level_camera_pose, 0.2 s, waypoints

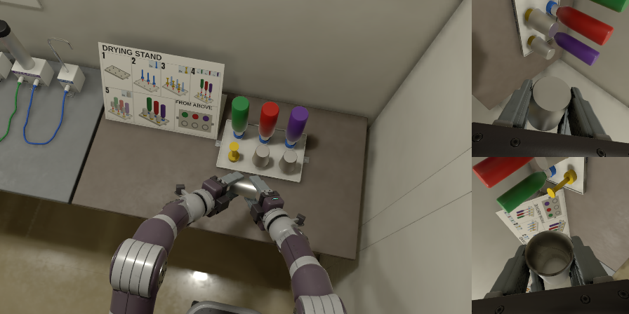R 69 1124 349, -40 50 77, -18 78 -60, 56. L 20 1120 361, 64 55 53, 20 -79 58, 49. Base. Camera 2193, 2 93 37, 100 -2 0
R517781337460550577482578440056 L505780340564555553520421558049 B500500500

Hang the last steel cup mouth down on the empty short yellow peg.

R517781337460549577482578440047 L505780340564556553520421558040
